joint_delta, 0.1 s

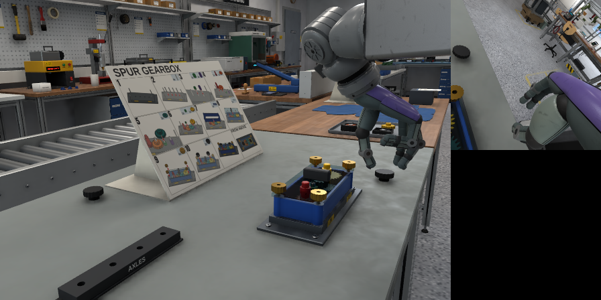R joints 11 87 145 -34 -103 113, 610 -215 955, 0 0 -100, -60 -80 0, 34, tips 15 23 122, 24 72 123, 6 72 123, -9 31 78, -18 32 70. Torso joints 692. Base. Camera 297 368 1137, 77 -59 -25, -62 -79 -2

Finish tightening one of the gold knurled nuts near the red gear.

R495503496494508480501t500499500i500500500m500500500r500500500l500500500 B500500500
